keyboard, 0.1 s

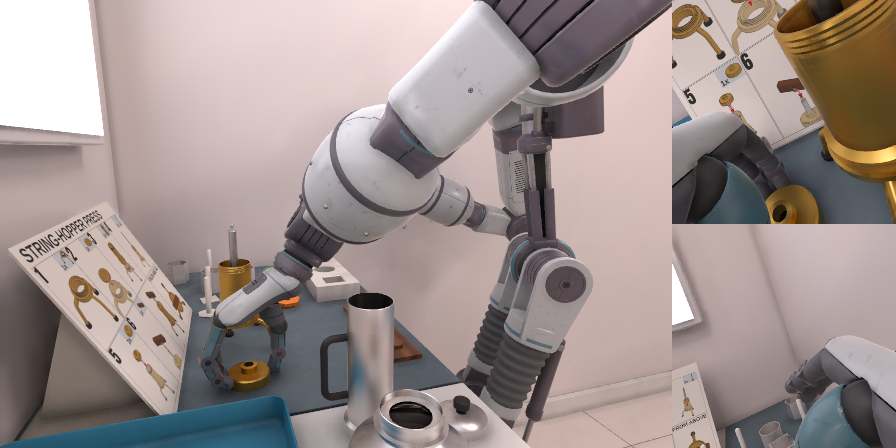R -28 162 1109, -50 52 -69, -87 -30 40, 119, tips 21 -14 152, 30 130 154, 6 130 155. L -144 349 595, 0 100 0, 90 0 43, 59, tips 21 -17 153, 30 -98 154, 5 -96 154. Base. Camera 1192, 0 19 98, 100 1 0

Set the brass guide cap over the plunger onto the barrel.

L> r14 w2 q1 x15
